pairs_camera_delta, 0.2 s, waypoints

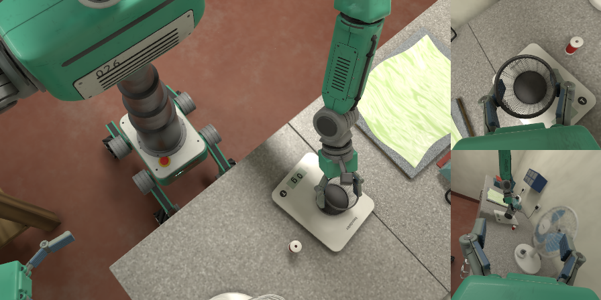R -255 206 691, 96 -23 15, 27 75 -61, 116. L 271 113 969, 18 83 53, -96 27 -8, 80. Camera 1917, 0 -30 -95

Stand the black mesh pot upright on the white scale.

R: position x=+0 y=-1 z=+0 rotation rx=-0.1 ry=+0.0 rz=+0.0 | L: position x=-1 y=+1 z=+3 rotation rx=-0.1 ry=+0.0 rz=+0.0 grip=-9
